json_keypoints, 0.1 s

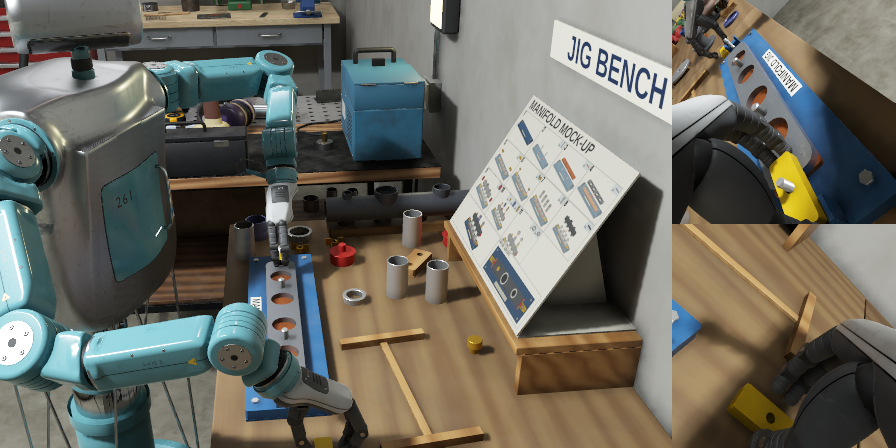R 595 -345 25, 0 0 -100, 93 36 0, 34, tips 15 22 124, 21 71 125, 4 71 125. L 360 142 50, 1 0 -100, -35 94 0, 61, tips 15 -9 124, 22 -85 125, 4 -86 125. Base. Camera 809 -1063 713, -24 87 -43, 97 26 -1
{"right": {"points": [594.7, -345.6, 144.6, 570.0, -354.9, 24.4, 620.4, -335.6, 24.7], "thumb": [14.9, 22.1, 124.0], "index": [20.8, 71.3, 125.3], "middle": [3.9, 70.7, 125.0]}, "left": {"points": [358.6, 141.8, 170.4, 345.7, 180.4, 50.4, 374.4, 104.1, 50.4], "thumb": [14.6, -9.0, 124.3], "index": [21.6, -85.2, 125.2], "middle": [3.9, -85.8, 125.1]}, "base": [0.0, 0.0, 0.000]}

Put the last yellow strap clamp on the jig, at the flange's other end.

{"right": {"points": [594.0, -346.1, 133.6, 569.1, -355.6, 13.5, 619.9, -336.2, 13.7], "thumb": [15.3, 22.5, 123.8], "index": [21.1, 71.2, 125.1], "middle": [4.0, 70.9, 125.0]}, "left": {"points": [358.8, 141.8, 170.2, 345.6, 181.1, 50.2, 374.7, 103.4, 50.2], "thumb": [14.7, -8.4, 124.3], "index": [21.5, -85.8, 125.0], "middle": [3.9, -86.5, 124.9]}, "base": [0.0, 0.1, 0.000]}
